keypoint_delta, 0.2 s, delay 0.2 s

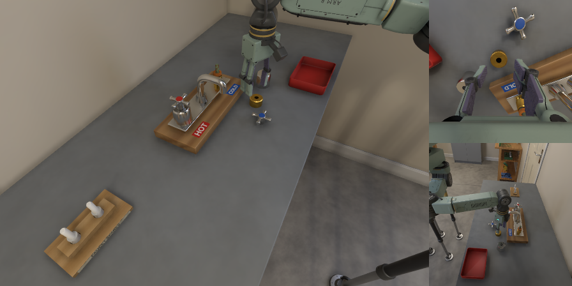R 108 410 568, 0 100 0, -84 0 -55, 54. Base. Camera 1243, -3 77 64, 100 3 0

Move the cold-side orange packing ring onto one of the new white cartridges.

R435446536500501500500500500 B500500500
